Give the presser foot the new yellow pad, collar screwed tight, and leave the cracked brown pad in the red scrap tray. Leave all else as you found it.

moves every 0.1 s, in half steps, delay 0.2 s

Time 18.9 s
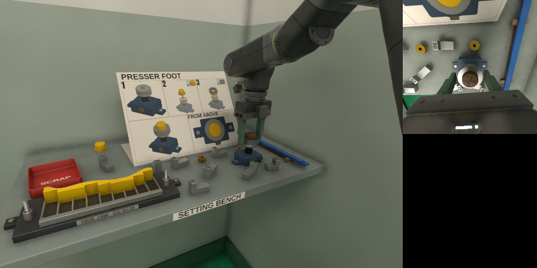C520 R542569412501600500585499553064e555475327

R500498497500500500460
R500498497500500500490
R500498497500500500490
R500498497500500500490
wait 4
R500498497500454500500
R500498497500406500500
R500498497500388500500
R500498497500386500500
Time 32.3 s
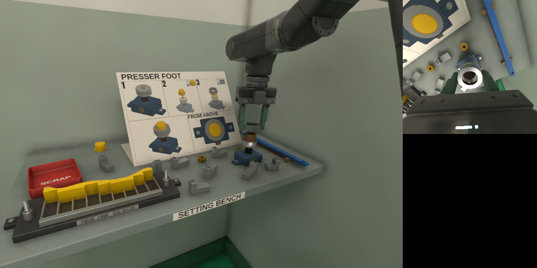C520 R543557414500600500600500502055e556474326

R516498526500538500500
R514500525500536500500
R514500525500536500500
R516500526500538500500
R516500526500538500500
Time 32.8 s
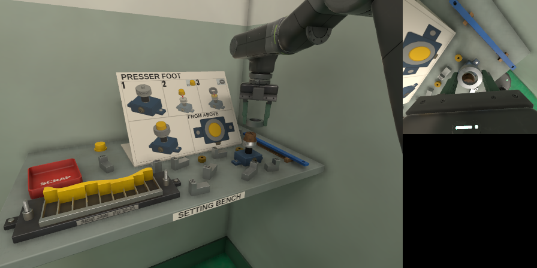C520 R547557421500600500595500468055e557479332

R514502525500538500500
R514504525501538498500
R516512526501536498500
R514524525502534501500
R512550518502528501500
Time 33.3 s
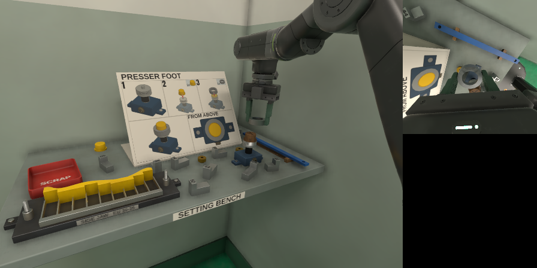C520 R552559429501600500578499437055e558484339

R508574510500520500500
R502586504
R500580500
R500560497
R501540496
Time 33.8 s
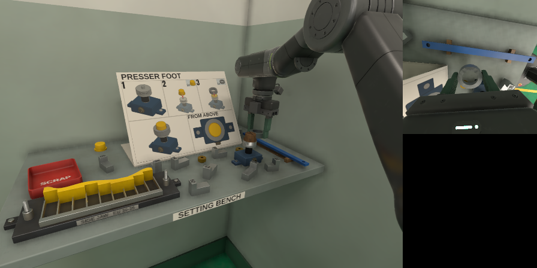C520 R554576433500600499565499424055e558491345

R500528497
R500522497500502500513
R500510497
hold
hold
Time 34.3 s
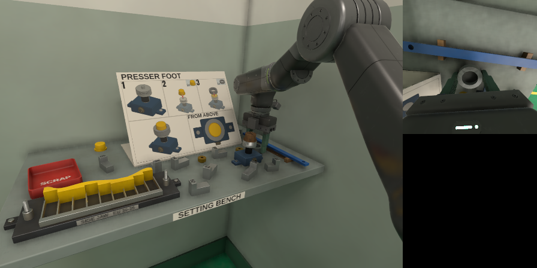C520 R554586433500600499565499424055e557493347

hold
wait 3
R500478500504494498500
R502456501510490497500
R500428500515484493500
R501414498519478491500
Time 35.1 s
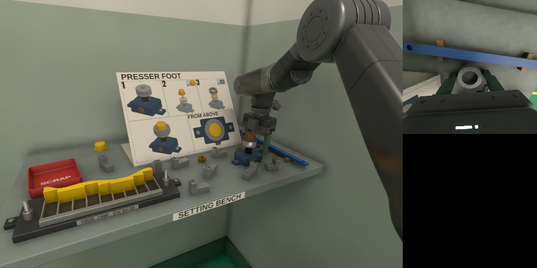C520 R554583433501600501567500425068e557491345

R496412492520476489500
R493422483522474489486
R490440473524474487500
R487452466524474487500
R483466461522472489500
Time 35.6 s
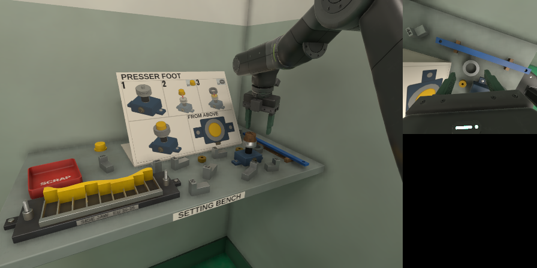C520 R553562431508597522582506443057e557477330

R482474456522472489500
R480482452522474489500
R478486451522474489500
R478490448522474489500
R478490448522474489500
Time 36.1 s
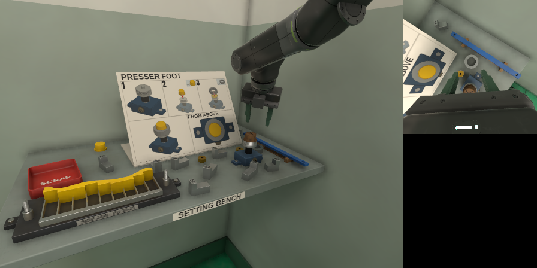C520 R548556421510590542593506465054e558465311

R480490449521476488500
R481490455520476489500
R484492464516482491500
R490496473511488495500
R495498487
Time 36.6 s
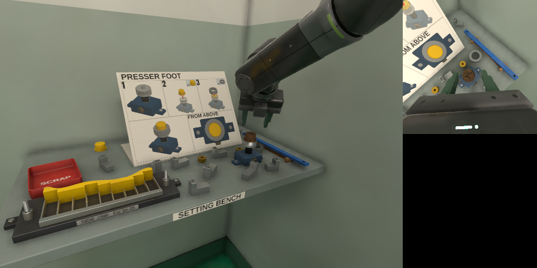C520 R542553407507579562599500489054e561459297

hold
R500498500500498500500
hold
hold
R501512506502502501500
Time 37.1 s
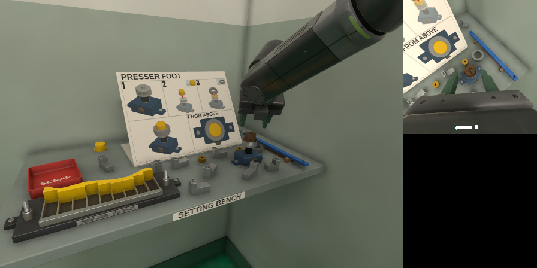C520 R542553406505577563600500492054e561459296

R502526514
R503540524
R503544527
R504540522
R503528517
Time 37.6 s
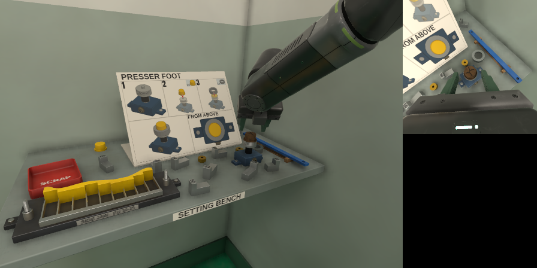C520 R542560410506577564600500491054e559461303

R501514508
hold
hold
R502498497500500500460
R501498498500500500460
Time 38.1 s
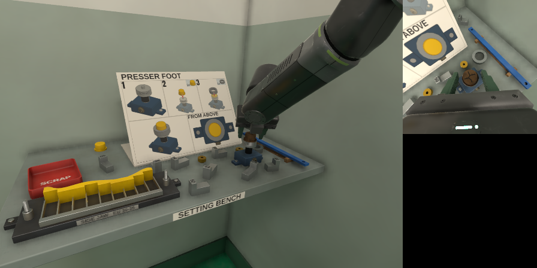C520 R542565413506577564600500491054e558463307

R501498498500500500460
hold
hold
R500498497500500500467
hold
hold
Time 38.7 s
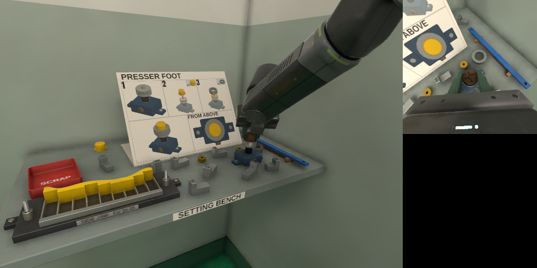C520 R542565413506577563600500491032e558463307

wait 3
R501480498
R497458498
R477440491502496501500
R453440484500492500500
R424458479498486499500
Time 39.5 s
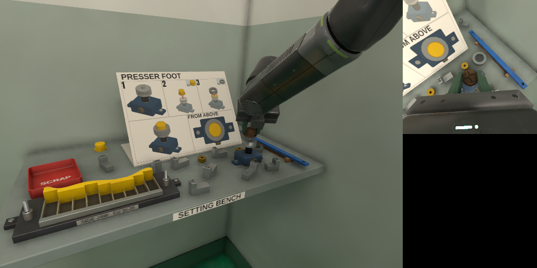C520 R539556412504577564600500493032e559461303

R405482475498482499500
R396498471500480500500
R393500471499480502500
R396498471499480502500
R396498471500480500500
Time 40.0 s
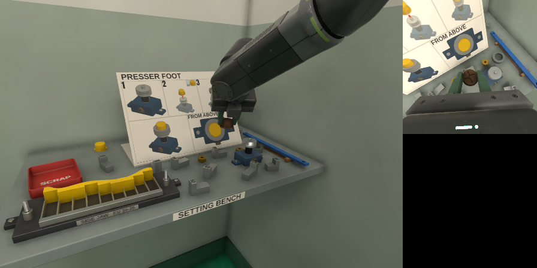C520 R516553406495577563600500508032e553461298

R396500471500480500500
R396502471499480502500
R396504471499480502500
R396504471499480502500
R396506471500482500500
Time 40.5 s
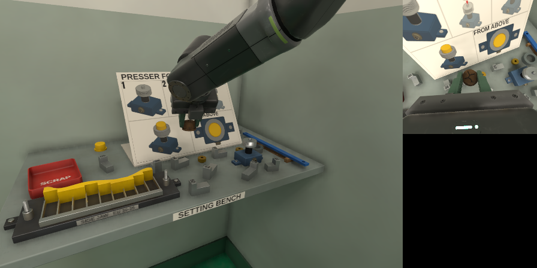C520 R488553399484578561597500525032e544464298

R397508469500484500500
R397510469499484502500
R397510472500482503500
R397512472502484501500
R399514470502484501500
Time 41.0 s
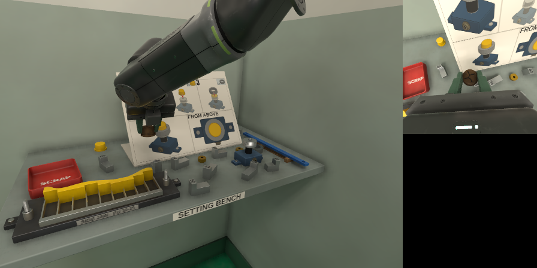C520 R457556391474578557591500542032e531469299

R399516470502484501500
R400518472500486503500
R400518472499486502500
R400518472500486500500
R400518472502486501500
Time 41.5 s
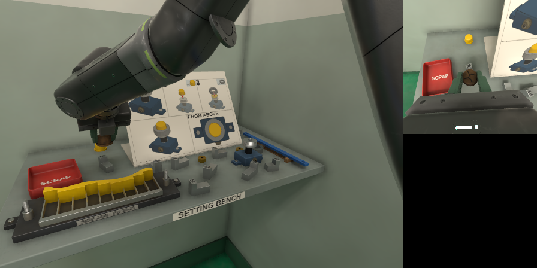C520 R429561383466578553585500553032e516478299

R402520473502486501500
R408522474500488503500
R420528478500488503500
R450532484
R480532493
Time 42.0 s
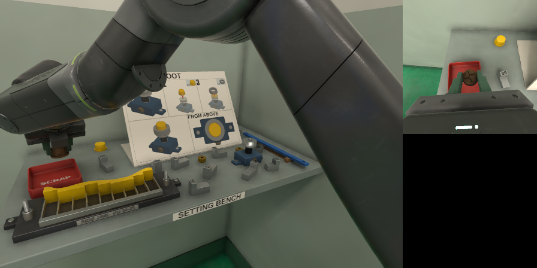C520 R407567377461577550579500562032e501491299

R497518498
R501504498500498500500
R503498500
hold
hold
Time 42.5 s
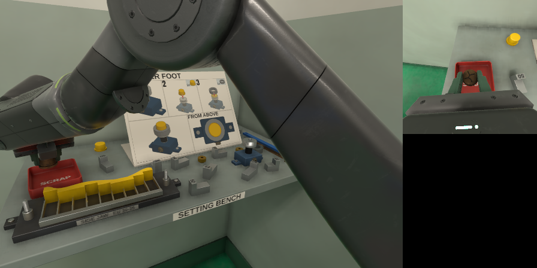C520 R403572376459577549577500563032e499494300

hold
hold
R504498501
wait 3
R507510497
R511524495
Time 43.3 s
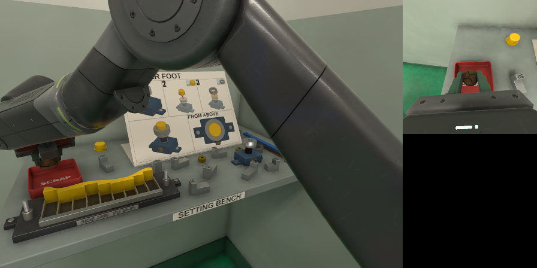C520 R404572377460577549577500563032e499494300

R513534495
R515538496
R511532498
R506522499500500500512
R504510498
